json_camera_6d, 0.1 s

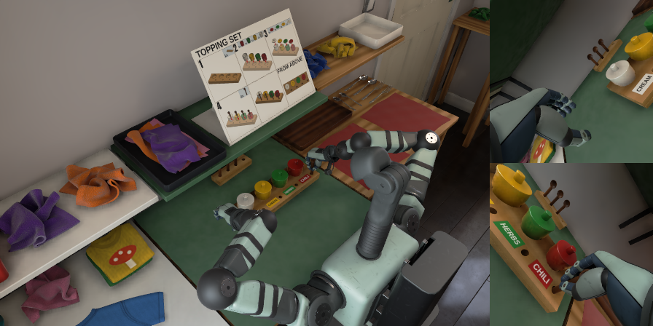R 260 18 1579, -7 63 77, -73 -57 39, 0, tips 13 32 104, 18 41 104, 3 48 105, -11 40 103. L -51 189 1304, -14 56 81, 59 71 -39, 45, tips 13 -11 105, 18 -68 105, 3 -68 105, -10 -69 102. Base. Camera 1165, -1 -73 -69
{"right": {"position": [0.260, 0.018, 1.579], "rotation": [-0.684, 0.532, -0.499, -0.726, -0.566, 0.391], "gripper": 0.000, "thumb": [0.013, 0.032, 0.104], "index": [0.018, 0.041, 0.104], "middle": [0.003, 0.048, 0.105], "ring": [-0.011, 0.040, 0.103]}, "left": {"position": [-0.051, 0.189, 1.304], "rotation": [0.794, -0.425, 0.434, 0.591, 0.708, -0.388], "gripper": 0.045, "thumb": [0.013, -0.011, 0.105], "index": [0.018, -0.068, 0.105], "middle": [0.003, -0.068, 0.105], "ring": [-0.010, -0.069, 0.102]}, "base": [0.000, 0.000, 0.000]}

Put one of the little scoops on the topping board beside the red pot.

{"right": {"position": [0.260, 0.018, 1.579], "rotation": [-0.684, 0.532, -0.499, -0.726, -0.566, 0.391], "gripper": 0.000, "thumb": [0.009, 0.042, 0.100], "index": [0.017, 0.037, 0.102], "middle": [0.004, 0.040, 0.101], "ring": [-0.011, 0.040, 0.103]}, "left": {"position": [-0.051, 0.189, 1.304], "rotation": [0.794, -0.425, 0.434, 0.591, 0.708, -0.388], "gripper": 0.044, "thumb": [0.013, -0.010, 0.104], "index": [0.018, -0.068, 0.105], "middle": [0.003, -0.069, 0.105], "ring": [-0.010, -0.069, 0.102]}, "base": [0.000, 0.000, 0.000]}
